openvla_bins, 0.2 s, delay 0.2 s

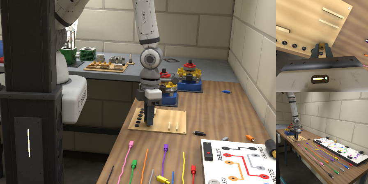R 37 99 1263, -4 96 28, 31 28 -91, 20. Base. Camera 473, 4 -96 -28

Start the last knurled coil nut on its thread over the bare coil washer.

137 108 146 129 104 121 0 128 128 128
